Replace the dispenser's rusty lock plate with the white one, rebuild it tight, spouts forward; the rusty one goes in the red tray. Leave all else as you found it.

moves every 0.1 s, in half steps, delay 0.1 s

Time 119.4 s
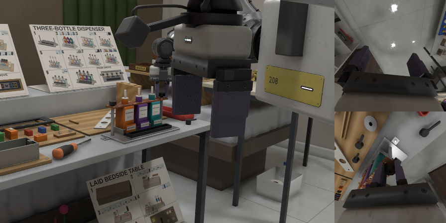C513 R496571613500600500599500510023e564481628 L511530361500600500463500593094e589497340

R502498501500408500500
R502498501500386500500e508510503
R502496501500384500500
R502496501500382500500
R502496501500384500500e510508504
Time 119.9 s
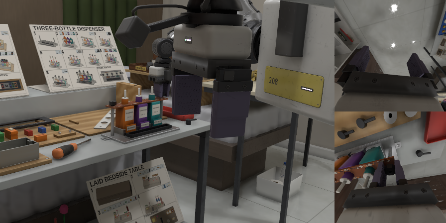C513 R496571613500600500560500580023e565483628 L511530361500600500463500593094e589497340

R502494501500384500500
R502494501500384500500
R502494501500382500500
R502494501500384500500e508508503
R502494501500384500500
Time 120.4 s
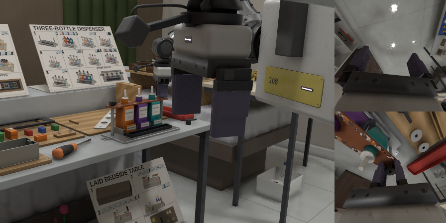C513 R496571613501600500460501592023e566485629 L511530361500600500463500593094e589497340

R502494501500384500500
R502494501500384500500
R502494501499384502500e511508502
R502494501499382502500
R502494501499382502500
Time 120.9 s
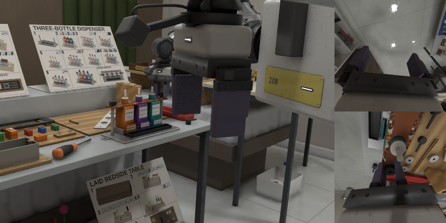C513 R496571613501600500401501512023e567487629 L511530361500600500463500593094e589497340

R502494501499384502500
R502494501500384500500e508508503
R502494501500384500500
R502494501499384502500
R500500500500384500500e502508501
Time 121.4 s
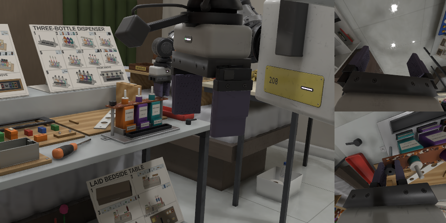C513 R497570613500600500440500420023e568488630 L511530361500600500463500593094e589497340

R500500500500390500500
R500500500500430500500
R500500500500472500500
R500500500
hold
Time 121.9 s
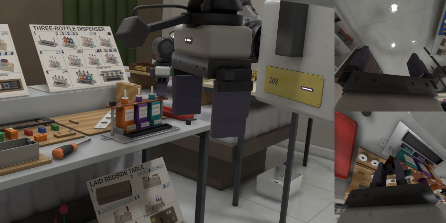C513 R497570613500600500499500400023e568489630 L511530361500600500463500593094e589497340

R500498500
R500488500
R500476500500506500500
R501464503500534500500
R504460505500568500500
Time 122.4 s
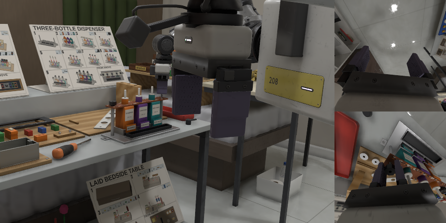C513 R497566613500600500489500401023e570488630 L511530361500600500463500593094e589497340

R511472516500594500500e522486495
R518490528500610500500e527488495
R528506541500618500500
R535520550500618500500
R537552554500618500500
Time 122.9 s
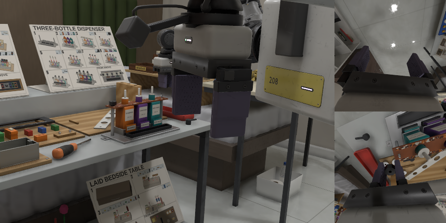C513 R502564621500600500412500452023e576483628 L511530361500600500463500593094e589497340

R534584552500618500500
R527610540500618500500e475522510
R519616526500616500500e458534514
R510610514503602499500e451540514
R504594505503584499500e449534510
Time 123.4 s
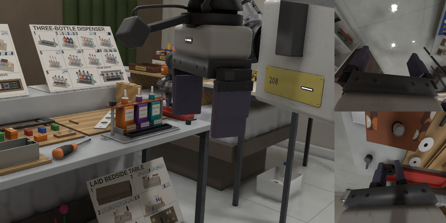C513 R509591631501600500414501550023e569489630 L511530361500600500463500593094e589497340

R500564500500550500500
R502536501500520500500
R501514503
R500506500
R498502499
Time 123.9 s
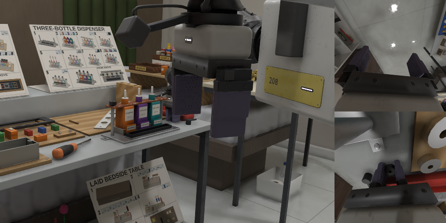C513 R509600631501600500427500568023e563493631 L511530361500600500463500593094e589497340

hold
hold
Re508508503
Re523520505
R500500500500502500500e532530506
Re535534505
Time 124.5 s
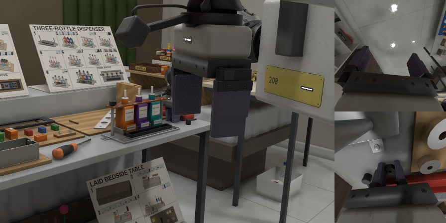C513 R508600631500600500427500568023e566497632 L511530361500600500463500593094e589497340

Re533536504
Re531540503
Re537542502
Re535546501
Re529544499
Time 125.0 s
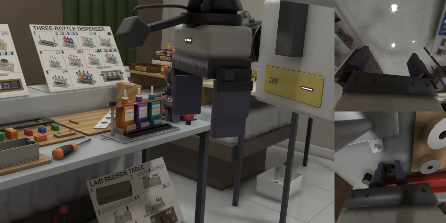C513 R509600631501600500427500569023e575507632 L511530361500600500463500593094e589497340

Re529546499
Re531550496 Le500502500
Re527542495
hold
hold
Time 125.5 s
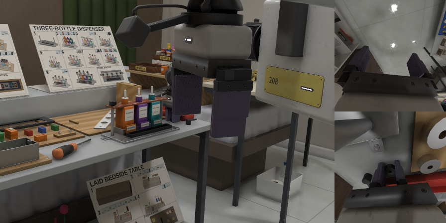C513 R509600631501600500428500569023e581516632 L511530361500600500463500593094e589497340

R499500502500500500510
hold
hold
hold
hold
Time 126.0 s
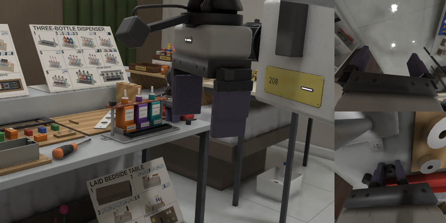C513 R509600631501600500427500569033e581517632 L511530361500600500463500593094e589497340

R500492500
R501480498
R500450500
R500416500500504500500e527480495
R496390495500522500500e529478495
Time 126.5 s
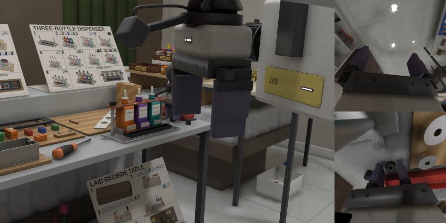C513 R509593631500600500428500569033e584514631 L511530361500600500463500593094e589497340

R490380489500544500500e519478496 Le500498500
R473380471500570500500e496478500
R457384452500592500500e471484505
R443402436500602500500e444484510
R435430426498604499500e429490512
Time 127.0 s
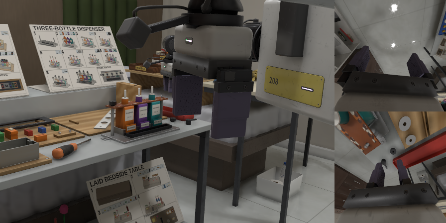C513 R502563624500600501476499597033e582509632 L511530361500600500463500593094e589497340

R431454419498602499500e411496510
R428478415500604500500e408506508
R427492417500604500500
R427498417499604502500
R429500418500606500500
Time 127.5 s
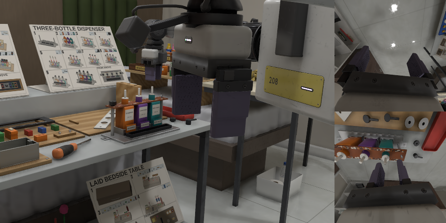C513 R486554605501600500555499583033e563509633 L511530361500600500463500593094e589497340

R427500417500606500500
R426500414500608500500
R426500414499606502500
R426502414499598502500
R431506422500578500500
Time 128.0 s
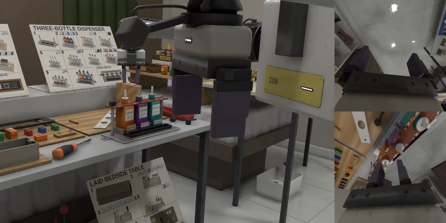C513 R465554581501600500600499494033e529511626 L511530361500600500463500593094e589497340

R448514439500548500500
R468532461500522500500
R486562484
R498578496
R502568501
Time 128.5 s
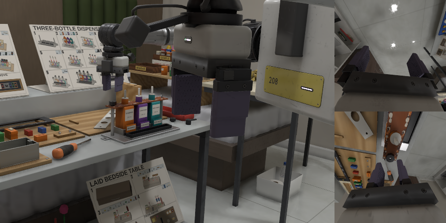C513 R455564569501600500593499464033e518515621 L511530361500600500463500593094e589497340

R502544501
R500522500
R499508502501500503467
hold
R500500500500500500500
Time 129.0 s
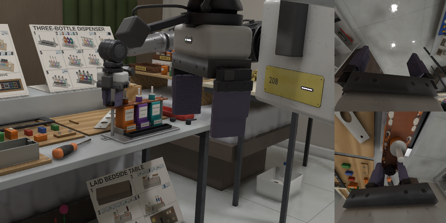C513 R455572569500600500593500464033e518515621 L511530361500600500463500593094e589497340

hold
hold
hold
hold
hold
R500498500500452500500
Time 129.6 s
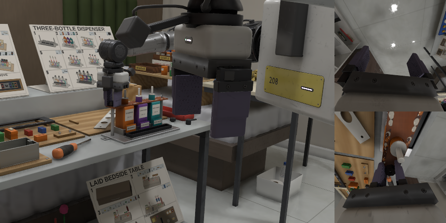C513 R455572569500600500593500464023e518515621 L511530361500600500463500593094e589497340

R500498500500404500500
R500498500500380500500
R500498500500380500500
R501498498500380500500
R501498498500380500500
